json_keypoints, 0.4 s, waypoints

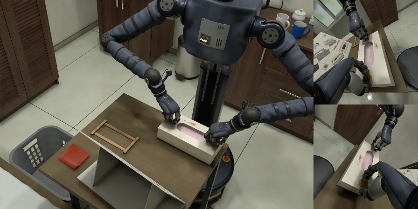R 330 -73 875, 1 -1 -100, 20 98 0, 30, tips 14 23 124, 23 68 125, 6 70 126, -10 42 58, -22 41 53. L 358 161 875, -1 1 -100, -26 97 1, 31, tips 14 -24 124, 24 -70 126, 7 -70 125, -10 -41 61, -21 -39 56. Base. Camera 1347 292 1974, -67 -29 -69, -44 90 5
{"right": {"points": [329.5, -71.9, 994.6, 325.2, -97.3, 874.8, 335.5, -48.0, 874.5], "thumb": [13.8, 23.5, 124.3], "index": [23.1, 68.0, 124.7], "middle": [6.0, 69.7, 125.5], "ring": [-10.1, 41.6, 58.1], "little": [-22.0, 40.6, 52.9]}, "left": {"points": [358.8, 159.8, 994.6, 351.3, 185.0, 874.8, 364.5, 136.0, 874.4], "thumb": [14.3, -24.1, 124.3], "index": [23.7, -69.9, 125.6], "middle": [6.7, -69.9, 125.1], "ring": [-9.9, -40.8, 61.0], "little": [-21.2, -39.4, 56.2]}, "base": [0.0, 0.0, 0.000]}

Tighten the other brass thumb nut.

{"right": {"points": [331.4, -72.9, 995.2, 346.4, -94.2, 875.3, 317.1, -52.2, 875.2], "thumb": [14.6, 24.0, 124.3], "index": [23.1, 69.5, 125.7], "middle": [6.0, 70.3, 125.5], "ring": [-10.1, 40.6, 64.1], "little": [-21.4, 39.4, 58.6]}, "left": {"points": [358.4, 160.0, 994.4, 335.0, 171.6, 874.5, 380.0, 147.5, 874.3], "thumb": [14.4, -24.0, 124.3], "index": [23.4, -69.8, 125.6], "middle": [6.7, -70.0, 125.1], "ring": [-9.8, -40.2, 65.8], "little": [-21.2, -39.5, 59.4]}}
